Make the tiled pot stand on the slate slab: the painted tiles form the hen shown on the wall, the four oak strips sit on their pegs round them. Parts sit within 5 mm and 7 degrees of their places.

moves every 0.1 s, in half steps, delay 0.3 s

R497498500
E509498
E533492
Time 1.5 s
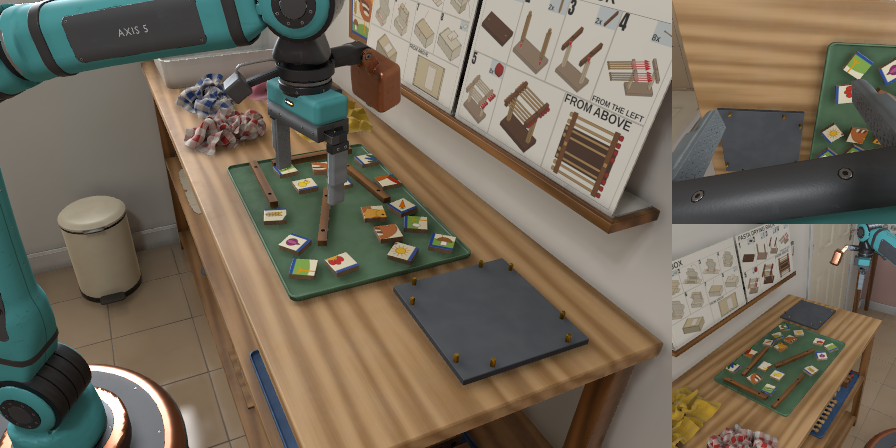C533 R492589412500600500439500579110

E567484
E602475
E628468
E642465
E639466
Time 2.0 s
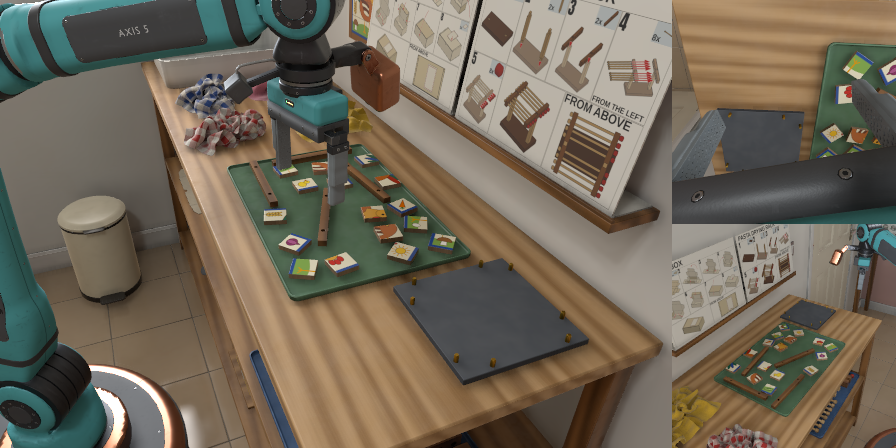C533 R492590412500600500439500579110

E621471
E589478
hold
hold
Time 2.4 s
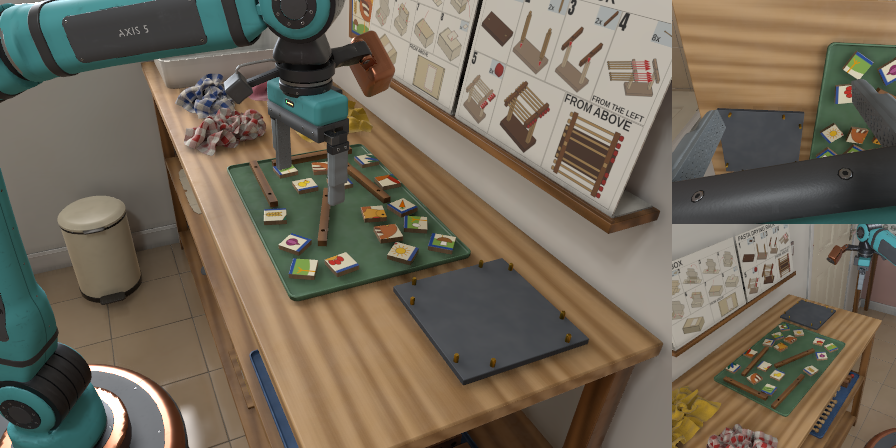C533 R492590412500600500439500579110

hold
hold
hold
hold
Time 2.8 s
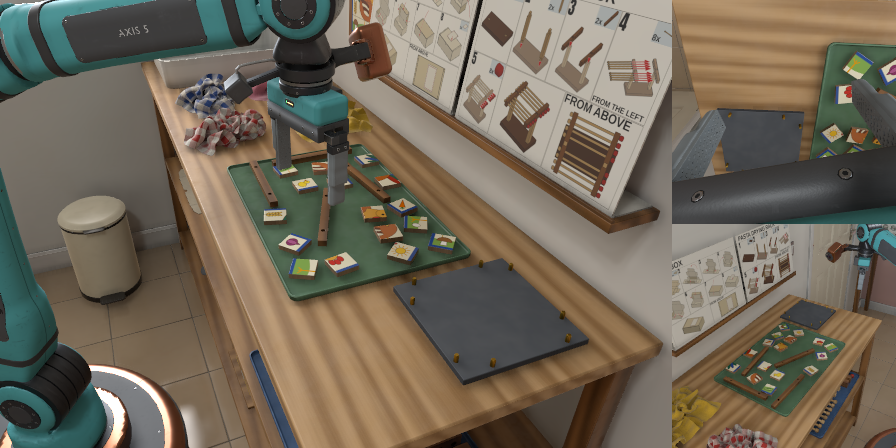C533 R492590412500600500439500579110

hold
R491498518
R484498541500502500500
R470500583500504500500
R459500622500506500500
R449502649501508498500
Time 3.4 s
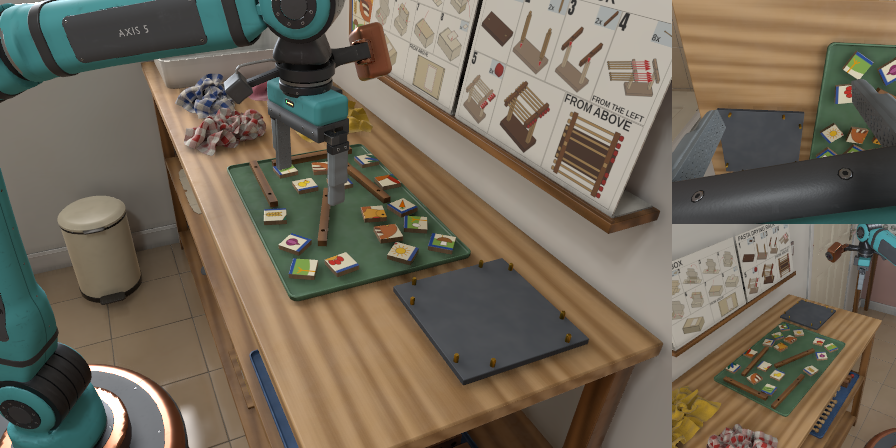C533 R492590412500600500439500579110

R444502659501508498500
R444502663501508498500
R445502664501508498500
R445502666500508500500
